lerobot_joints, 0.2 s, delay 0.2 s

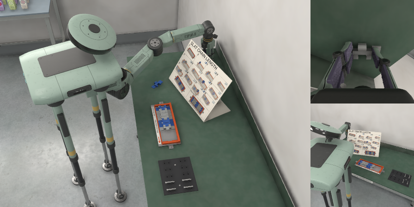R joints -29 107 99 41 76 90 -26, 935 110 906, 14 4 -99, -26 97 0, 43. Torso joints 572. Base. Camera -173 -1364 2349, 29 62 -73, 90 -43 -1
{"j1.pos": -29.2, "j2.pos": 107.3, "j3.pos": 99.1, "j4.pos": 40.7, "j5.pos": 75.6, "j6.pos": 89.7, "j7.pos": -26.3, "grip.pos": 36, "t1.pos": 571.7, "forward.pos": 0.0, "left.pos": 0.0, "turn_left.pos": 0.0}

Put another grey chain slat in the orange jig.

{"j1.pos": -29.2, "j2.pos": 107.3, "j3.pos": 99.1, "j4.pos": 40.8, "j5.pos": 75.6, "j6.pos": 89.6, "j7.pos": -26.3, "grip.pos": 28, "t1.pos": 571.7, "forward.pos": 0.0, "left.pos": 0.0, "turn_left.pos": 0.0}
